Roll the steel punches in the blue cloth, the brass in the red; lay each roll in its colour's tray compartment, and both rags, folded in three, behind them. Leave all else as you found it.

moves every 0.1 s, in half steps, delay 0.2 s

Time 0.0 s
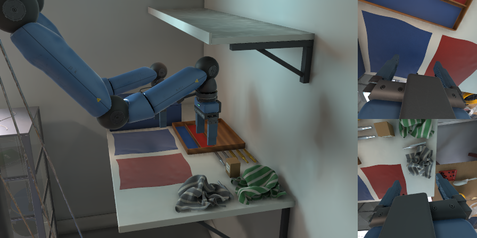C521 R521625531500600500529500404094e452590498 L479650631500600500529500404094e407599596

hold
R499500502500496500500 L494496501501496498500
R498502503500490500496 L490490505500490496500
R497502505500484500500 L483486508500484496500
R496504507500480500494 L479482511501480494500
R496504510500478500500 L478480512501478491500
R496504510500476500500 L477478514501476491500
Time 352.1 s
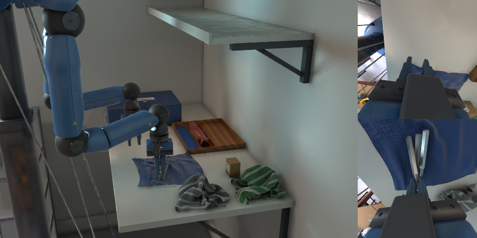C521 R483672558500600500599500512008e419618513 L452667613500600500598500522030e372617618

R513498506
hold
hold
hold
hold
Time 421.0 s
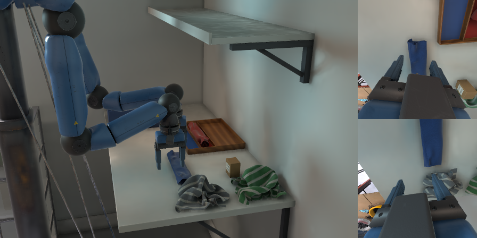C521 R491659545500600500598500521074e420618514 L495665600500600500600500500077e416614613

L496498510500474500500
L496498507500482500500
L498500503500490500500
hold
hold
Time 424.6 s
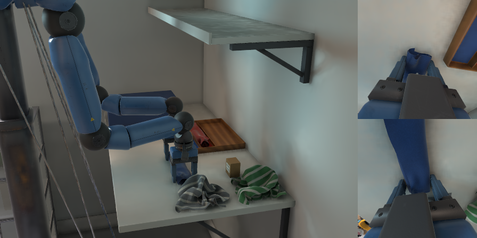C521 R503680557500600500598500521061e432617520 L495679602500600500598500522057e416614614

hold
R498502499500500500490 L500500500500500500490
hold
hold
hold
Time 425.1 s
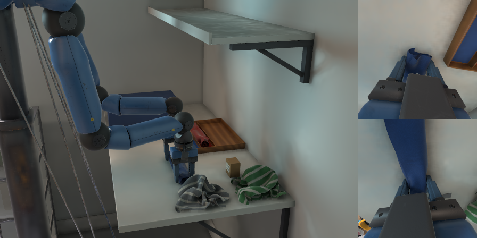C521 R503680557500600500598500521046e432617520 L495679602500600500598500522055e416614614

hold
hold
R500502500500500500490 L500500500500500500490
hold
hold
hold
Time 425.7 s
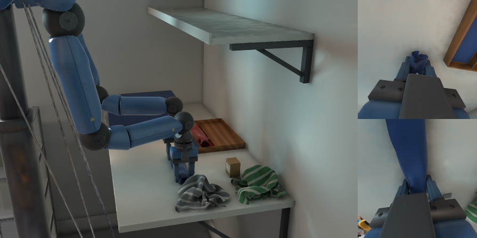C521 R503680557500600500598500521046e432617520 L495679602500600500598500522037e416614614

hold
hold
R500502500500500500490 L500500500500500500490
R500502500500500500490
hold
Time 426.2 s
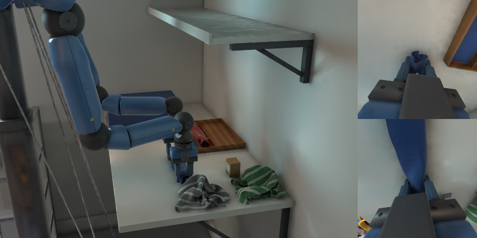C521 R503680557500600500598500521026e432617520 L495679602500600500598500522037e416614614

hold
hold
hold
R500502500500500500490 L500500500500500500490
R500502500500500500490 L500500500500500500490
R500502500500500500490
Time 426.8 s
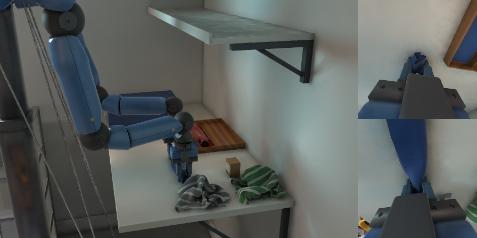C521 R503680557500600500598500521026e432617520 L495679602500600500598500522018e416614614

hold
hold
hold
R500502500500500500491 L500500500500500500491
hold
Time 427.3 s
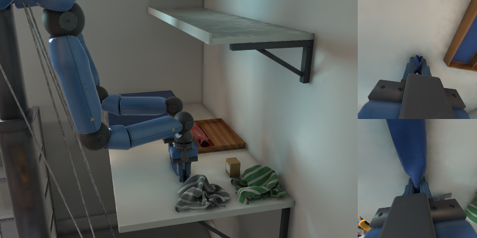C521 R503680557500600500598500521017e432617520 L495679602500600500598500522018e416614614

hold
hold
R500502500500500500495
R500502500500500500495
L500500500500500500495
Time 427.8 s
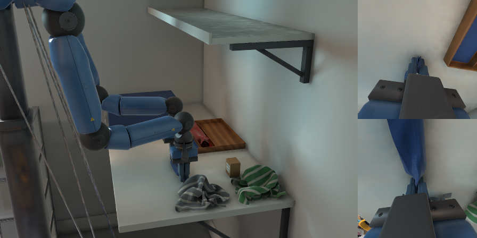C521 R503680557500600500598500521008e432617520 L495679602500600500598500522009e416614614

L499500502500500500495
hold
hold
R500500500
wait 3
R500498500 L502496501
R500496500 L502494501
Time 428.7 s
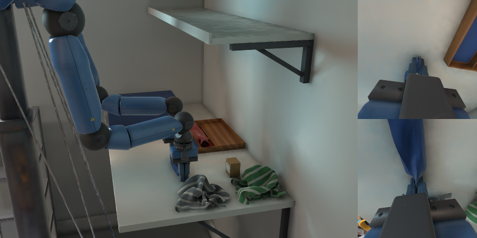C521 R503680557500600500598500521008e432617520 L495679602500600499598500522007e416614614

R502492501 L500492500
R502490501 L500490500
R502488501 L500488500
R502486501 L501486503
R501482503 L500482504
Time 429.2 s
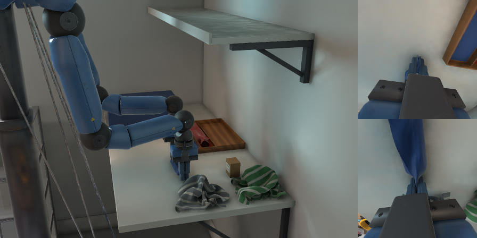C521 R504677558500600500598500521008e433617521 L495677602500600500598500521007e416614614

R501480506 L500480504
R501480506 L500480504
R501480506 L499480506
R500480504 L499478506
R500480504 L499478506
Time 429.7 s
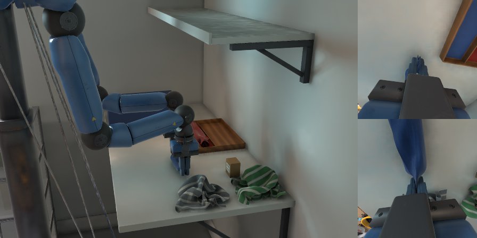C521 R504672559500600500598500521008e434617521 L495672603500600500598500521007e416614614

R500480504 L499482506
R500482504 L499484506
R501486503 L500486504
R501490503 L501488503
R500494500 L499492502
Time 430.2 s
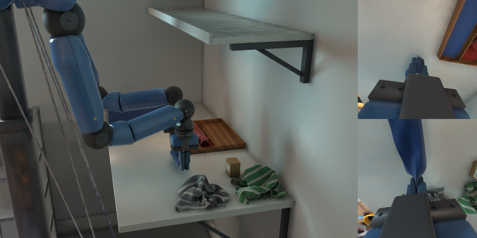C521 R504668560500600500598500521008e434617522 L495668605500600500598500521007e415614614

R500496500
hold
hold
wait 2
R500498512 L499498513
R498496525 L498496525
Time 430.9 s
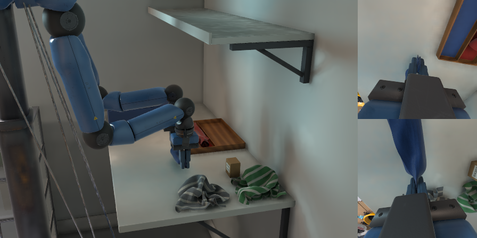C521 R504668560500600500598500521008e435617522 L495667605500600500598500522007e415614614

R498496534 L498496534
R497496538501500498500 L497496538501500498500
R498496541 L497496543
R498494544499500497500 L497494546501500498500
R498494548 L498494548501500498500
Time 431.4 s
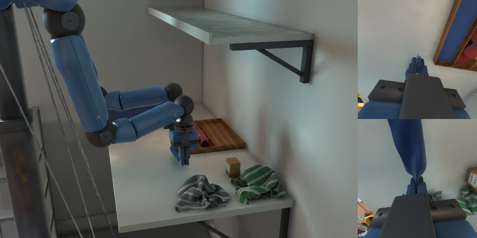C521 R504667568501600500598499521008e437616525 L494667613501600500598499522007e414615617

R497494550501500498500 L498494553502500497500
R499494554502500497500 L497494554
R498494556 L497494554499500497500
R498494556501500498500 L498494556
R498494556502500497500 L498494556501500498500
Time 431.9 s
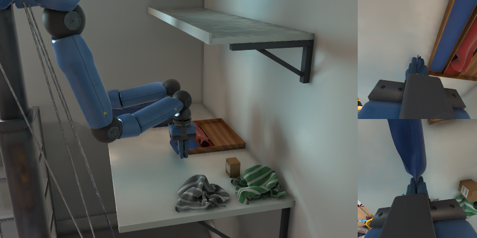C521 R504666584503600500598497521008e441614532 L494666628503600500598497521007e413615620

R501494555 L498494556502500497500
R502494553 L499496554
R500496552499500497500 L500496552501500498500
R501496550500500496500 L500496552501500498500
R504496550 L502496549502500497500
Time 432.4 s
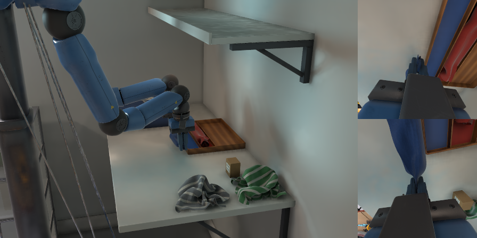C521 R504665599505600501598495522008e445611541 L494665643505600500598495521007e413615623

R506498546501500498500 L506496546
R510500544502500497500 L509498546501500498500
R512500545 L509500546501500498500
R516502546 L514502546502500497500
R518504547501502498500 L518504547
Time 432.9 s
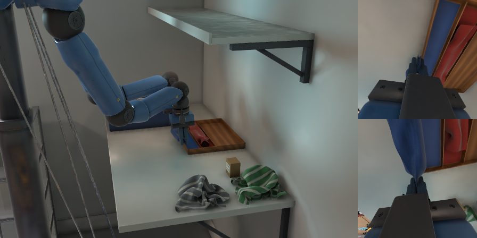C521 R505665611507600502597492522008e450606550 L495665655507600501597493521007e417613628

R521504546 L522504547499500497500
R523504545500500496500 L521506546
R524506541 L520506543501500498500
R522506537 L520504536
R517504529 L515502528501500498500
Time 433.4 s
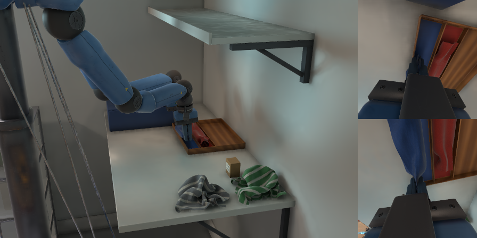C521 R511667625509600501597491521008e457596561 L501667669509600501597491521007e423610634

R512502522501500498500 L511500524
hold
R502498501 L501496503
L498498499
hold
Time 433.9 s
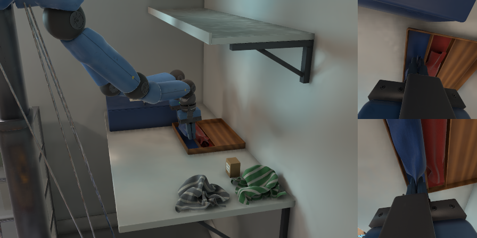C521 R514668630510599502597490521008e461590567 L504668674510600502597490521007e427608636

hold
hold
R498504499 L500504500
R498510499 L498510499
R498514499 L498514499
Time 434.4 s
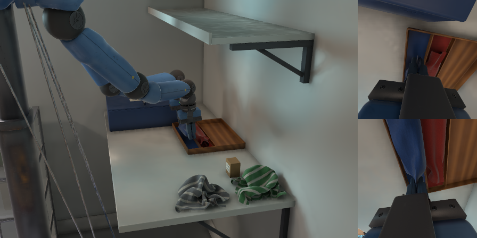C521 R514669630510599502597490521008e461589567 L504669674510600502597490521007e427608636

R498516499 L497516501
R498516499 L499514502
R498514499 L500514500
R498512499 L500512500
R498512499 L498512499
